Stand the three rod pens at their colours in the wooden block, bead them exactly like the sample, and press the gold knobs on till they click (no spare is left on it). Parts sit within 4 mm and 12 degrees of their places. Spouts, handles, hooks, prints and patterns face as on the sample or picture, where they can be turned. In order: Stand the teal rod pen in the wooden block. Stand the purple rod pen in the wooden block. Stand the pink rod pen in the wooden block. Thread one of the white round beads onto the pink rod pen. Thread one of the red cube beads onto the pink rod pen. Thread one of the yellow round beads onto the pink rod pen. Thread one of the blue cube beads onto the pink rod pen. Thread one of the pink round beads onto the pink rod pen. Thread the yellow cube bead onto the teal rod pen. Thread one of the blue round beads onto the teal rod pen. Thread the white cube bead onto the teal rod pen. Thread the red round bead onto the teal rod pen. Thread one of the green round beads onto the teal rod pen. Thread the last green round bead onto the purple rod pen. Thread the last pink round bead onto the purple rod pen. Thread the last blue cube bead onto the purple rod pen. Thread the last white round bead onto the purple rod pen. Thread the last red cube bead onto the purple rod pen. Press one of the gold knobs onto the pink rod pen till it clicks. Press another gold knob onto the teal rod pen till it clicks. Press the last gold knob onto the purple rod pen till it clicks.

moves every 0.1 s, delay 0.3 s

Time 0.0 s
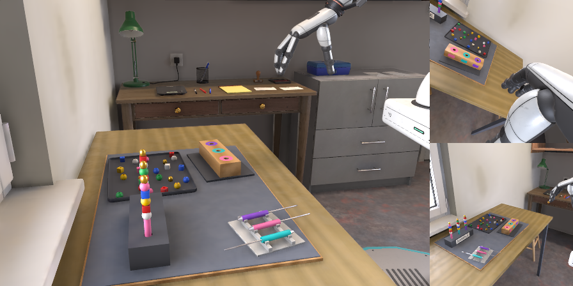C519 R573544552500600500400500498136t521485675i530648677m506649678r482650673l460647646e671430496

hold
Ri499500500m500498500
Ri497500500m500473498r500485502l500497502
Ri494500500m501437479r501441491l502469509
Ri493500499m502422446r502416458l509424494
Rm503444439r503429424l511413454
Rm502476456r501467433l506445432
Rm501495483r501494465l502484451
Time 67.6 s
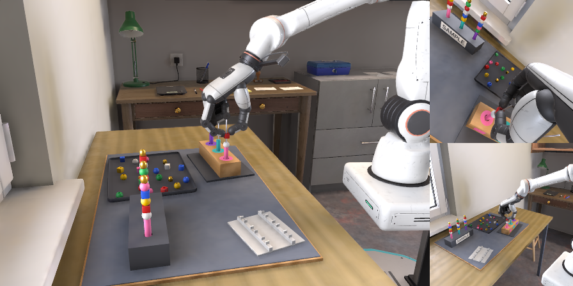C519 R507579487504600501404504472000t525551654i526581657m509563589r486561580l469560572e632480501

R501498501t500496500i499504500m500500502r500499501l500499501
R501496501i499504500m500499508r500500505l501498505
R501489501m500497510r500498506l500498504
R501481500t500499501m500498511r500496506l501498508
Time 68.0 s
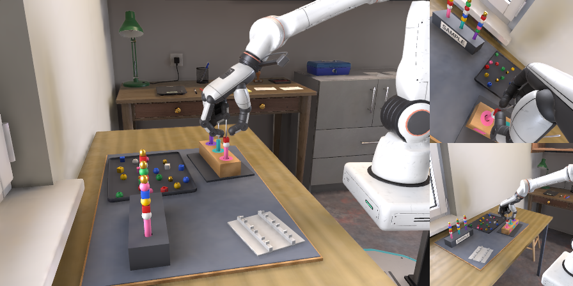C519 R507579487504600501404504472003t525549654i526583657m509563589r486561580l469559572e632480502

R500470500m500500503r500498508l500499505
R498465499m500500503l500500504
R486473490500503500500m500500503r500501505l500500502
R473489480500505500500m500500503r500500503l501500502
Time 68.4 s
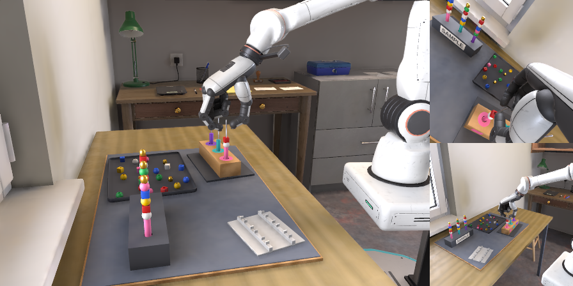C519 R507573487504600501404504472006t524546654i525587657m509561600r486557587l469557579e634480501

R468511476500506501500m500501503l501500502
R469526477500507502500m500501502l501500502
R472536478499508502500m500501502l500499501
R474538480499507502500l500499501
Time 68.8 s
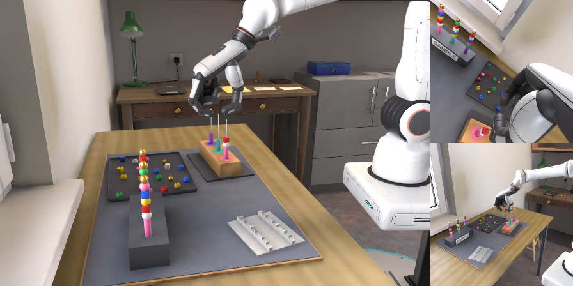C519 R499565481504600501403504477006t524546655i525587657m509561603r486557593l469556583e630480501

R476540482499507503500
R476539482500507503500l501500501
R478536483500507503500
R481530485499506503500
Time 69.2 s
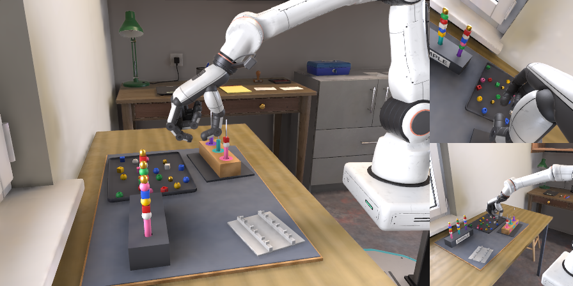C519 R486580472503600501401503488007t524546655i525587657m509562605r486557594l469556584e615482499

R487522489499504502500
R492514494500502502500
R497506498500501502500
hold
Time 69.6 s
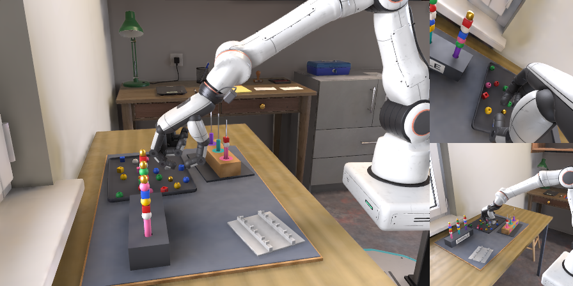C519 R477595465501600500400501497007t524546655i525587657m509562605r486557594l470556585e602487494

R501499501
hold
hold
hold
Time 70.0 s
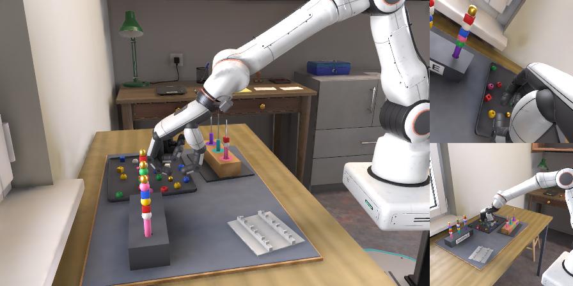C519 R475597464500600500400500499007t524546655i525587657m509562605r486557594l470556585e599488493

hold
R501499501
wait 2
R502503499
R502507497
R502511497
R501511498
R501510499
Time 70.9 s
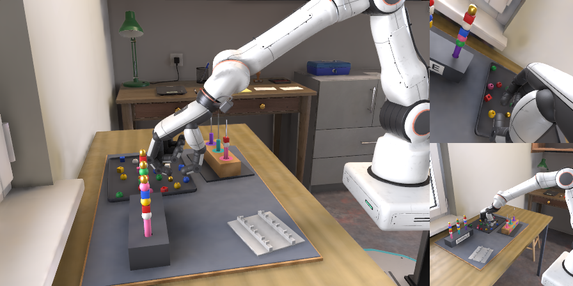C519 R475598464500600500400500499007t524546655i525587657m509562605r486557594l470556585e599488493

R501507500
R501503501
R501501501
hold
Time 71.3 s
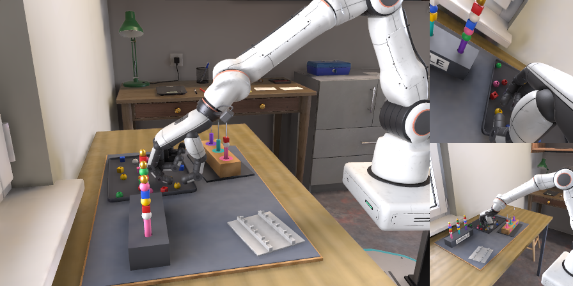C519 R475603463500600500400500499007t524546655i525587657m509562605r486557594l470556585e596489492

hold
hold
Rt500505500i501495500
hold
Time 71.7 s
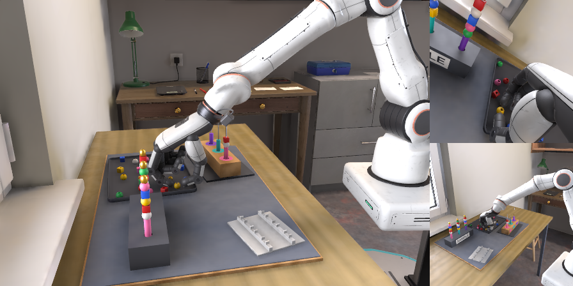C519 R476605463500600500400500499007t524546655i525587657m509562605r486557594l470556585e596490492

Rt500505500i501495500
Rt500503500i501494500
Rt500499500
Rt500500499i500498499l500500499
Rt501504497i500497497m500500497r500500497l500500497
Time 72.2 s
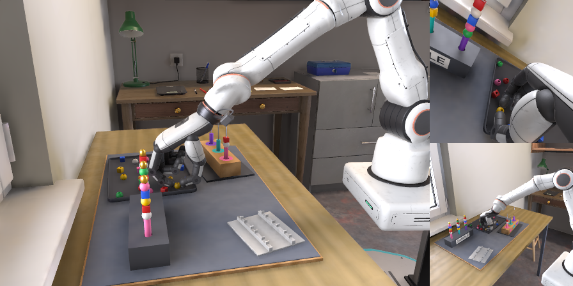C519 R476605463500600500400500499000t525551655i526583657m509562605r486557594l470556585e596490492

Rt501507496i500496496m500499495r500500496l501500496
R501493500r500500496l501501496
R501483500t501508497i501493497m500500495r500500496l501501496
R504474503500499500500m500500495r500500496l501501496
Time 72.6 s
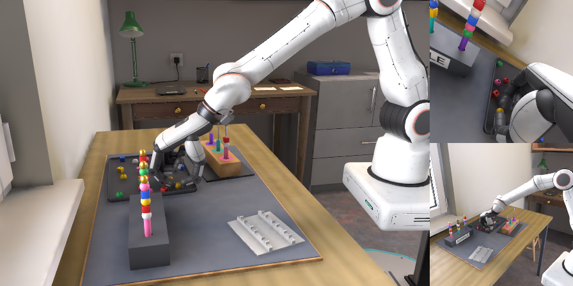C519 R476605463500600500400500499000t524550655i526580657m509562604r486557593l470556584e596490492

R509469508500497500500r500500496
R516465514500494499500m500500496r499501496l500501497
R522461519500492499500m500500496r499501496l500500497
R526458522500491500500m500500496r499501496l500501497
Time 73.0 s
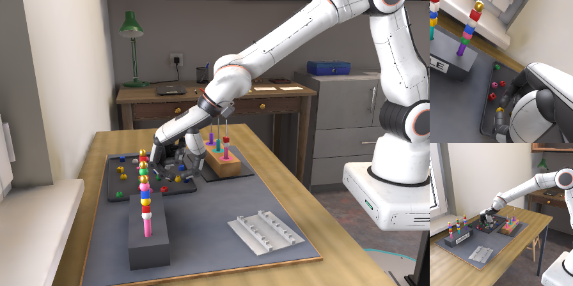C519 R476598463499600500400499498000t525550655i526581657m509562598r486557587l470557579e599488493

R527457523500490499500m500501496r500501497l500501497
R528459523500490499500
R529460525500490499500m500502498r500502498l500501498
R531467526500490498500
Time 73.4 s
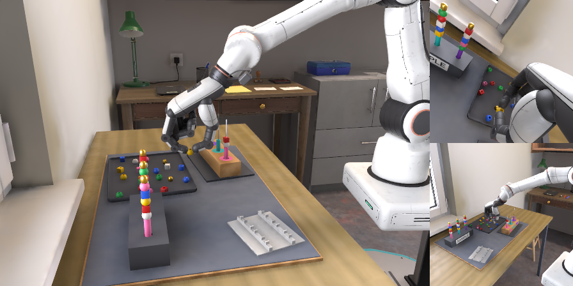C519 R485582470499600500401499487000t525550655i526581657m509561593r486557583l470558575e613483498

R532476527500491498500
R527488523500493499500r499502499
R520496517500495499500
R512500510500497498500
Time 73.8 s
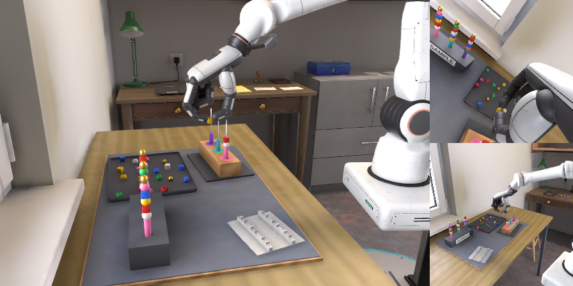C519 R497565481499600500404499472001t525550655i526581657m509563589r486559580l469559572e629480501

R505500504
hold
hold
hold
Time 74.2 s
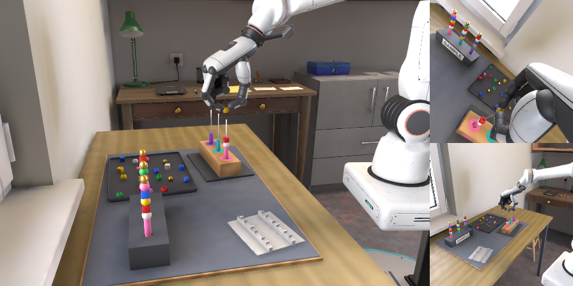C519 R506562488499600500406499465001t525550655i526581657m509563589r485561579l469559572e638480501

R501504499
R502508497
R502509498
R501507499
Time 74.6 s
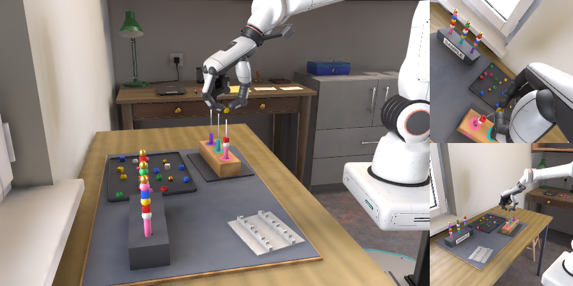C519 R506562488500600500406500465001t525550655i526581657m509563589r485561579l469559572e637480501

R500506500
R500506500
R501508501
R501512501
